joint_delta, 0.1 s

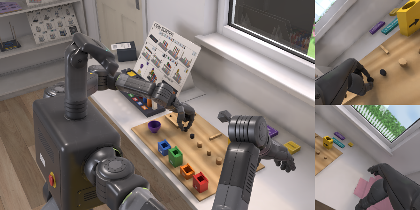R joints 94 85 -50 117 -94 90 -149, 419 -396 273, 0 0 -100, 100 0 0, 96, tips 15 -12 123, 21 106 124, 4 106 125, -13 107 122, -28 104 102. L joints 81 43 -81 108 43 -75 68, 551 152 30, 0 0 -100, -100 0 0, 5, tips 15 -32 124, 16 -60 126, 6 -43 73, -10 -40 65, -22 -39 59. Torso joints 188. Base. Camera -201 -881 985, 43 72 -55, 85 -53 -3

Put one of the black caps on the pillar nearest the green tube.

R500501500501500500500500 L545512510515548475487495t501486495i502513495m500500497r500500497l501500498 B500500500
